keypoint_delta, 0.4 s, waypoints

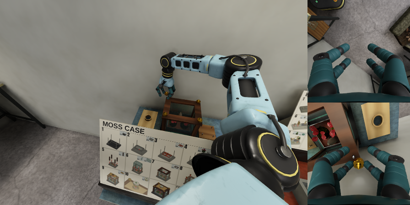R 74 465 553, -1 100 0, -88 -1 48, 35, tips 18 -26 131, 19 26 131, -19 18 131, -19 -19 131. L -551 401 -23, 0 100 1, -84 0 -55, 36, tips 19 26 131, 19 -26 131, -19 -26 131, -19 26 131. Base. Head -39 44. Camera 698, 0 70 72, 100 0 0

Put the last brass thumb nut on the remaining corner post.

R504514504501501500501501499i500500500m500487496r500514495 L499500500505500503498500498t500500500i500500500m500500500r500500500 B500500500
